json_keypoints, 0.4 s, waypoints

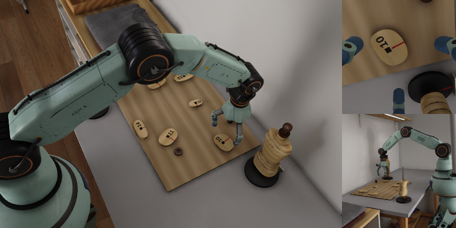R 583 -224 92, 1 0 -100, 47 -88 0, 99, tips 0 -57 146, 50 29 147, -50 28 147. Base. Camera 3 -503 961, 43 43 -80, 73 -68 2
{"arm": {"points": [581.9, -224.0, 212.1, 554.9, -171.4, 92.0, 610.3, -276.4, 92.2], "thumb": [0.0, -57.4, 146.4], "index": [49.6, 28.6, 146.9], "middle": [-49.9, 28.5, 146.8]}, "base": [0.0, 0.0, 0.000]}

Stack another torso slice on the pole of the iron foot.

{"arm": {"points": [587.3, -224.2, 145.4, 561.8, -171.9, 24.8, 614.4, -278.7, 26.0], "thumb": [0.0, -57.6, 146.4], "index": [49.5, 28.9, 146.8], "middle": [-50.3, 28.6, 146.8]}}
